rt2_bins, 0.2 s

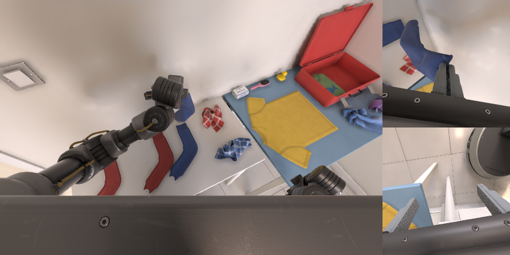R 235 -421 862, 0 0 -100, -51 86 0, 110. L 581 48 1092, 66 -9 -74, 74 -10 67, 3. Base. Head 0 60. Camera 117 0 1609, 50 0 -87, 0 -100 0

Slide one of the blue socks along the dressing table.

0 128 128 128 128 128 128 0 132 118 112 129 135 132 255 128 128 128 128 128
